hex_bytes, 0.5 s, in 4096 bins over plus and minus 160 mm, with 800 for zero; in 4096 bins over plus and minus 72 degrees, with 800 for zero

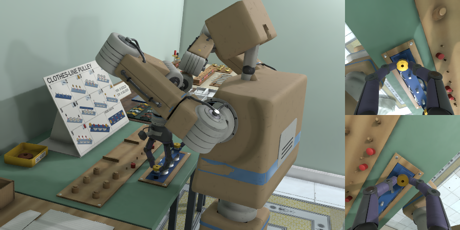R 71 587 1403, -1 100 0, 97 1 26, 20, tips 0 -18 146, 0 19 146. L 4 586 1202, 0 100 0, -75 0 66, 20, tips 0 19 146, 0 -18 146. Base. Camera 635, 3 32 95, 100 -9 0

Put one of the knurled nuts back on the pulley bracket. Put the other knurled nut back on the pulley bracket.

7F27FB7F68017FEE63F4E8008008008008008007FF7FD80B802804E66F52800800800800800800800800800
